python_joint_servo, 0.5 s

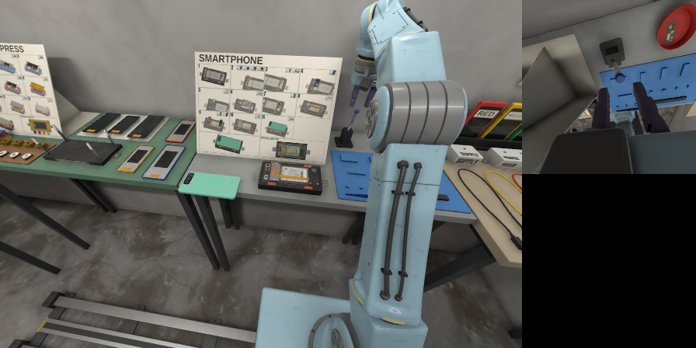R joints -7 31 -15 54 -33 118 -45, 618 -5 155, 0 -1 -100, 0 -100 1, 31. Torso joints 257. Base. Head 8 46. Camera 20 196 426, 69 10 -72, 14 -99 0
arm.servo_j([-0.125, 0.541, -0.262, 0.946, -0.570, 2.057, -0.784])
arm.gripper.move(0.031)
torso.move(0.257)
base.move(0.000, 0.000, 0.000)
head.move(0.141, 0.802)

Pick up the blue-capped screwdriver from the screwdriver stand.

arm.servo_j([-0.123, 0.545, -0.295, 0.959, -0.492, 2.021, -0.791])
